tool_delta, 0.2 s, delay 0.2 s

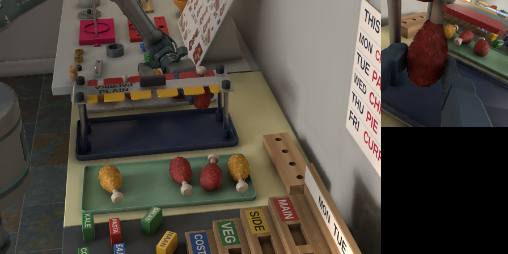R -13 824 1527, 41 24 -88, -91 -1 -42, 50. Camera 912, -1 52 86, 100 2 0

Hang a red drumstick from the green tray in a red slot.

R499501505500500501510
